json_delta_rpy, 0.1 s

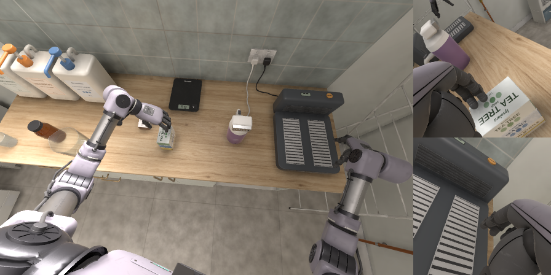R 592 -425 140, 0 0 -100, 100 0 0, 96, tips 15 -12 123, 26 105 124, 5 106 125, -16 106 122, -40 102 103. L 429 340 124, 0 0 -100, -20 98 0, 63, tips 15 -7 125, 24 -85 125, 5 -84 125, -14 -83 122, -35 -81 109. Base. Camera 212 20 817, 34 13 -93, 36 -93 0

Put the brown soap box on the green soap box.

{"left": {"position": {"x": 7.3, "y": 21.1, "z": -3.3}, "rotation": {"roll": -0.4, "pitch": -0.2, "yaw": 0.5}, "grip": 0.84, "thumb": {"thumb_x": 0.0, "thumb_y": 3.8, "thumb_z": 0.0}, "index": {"index_x": 0.2, "index_y": -4.1, "index_z": 0.0}, "middle": {"middle_x": 0.0, "middle_y": -3.6, "middle_z": 0.0}, "ring": {"ring_x": -0.2, "ring_y": -3.7, "ring_z": 0.1}, "little": {"little_x": -0.5, "little_y": -3.6, "little_z": -0.9}}}
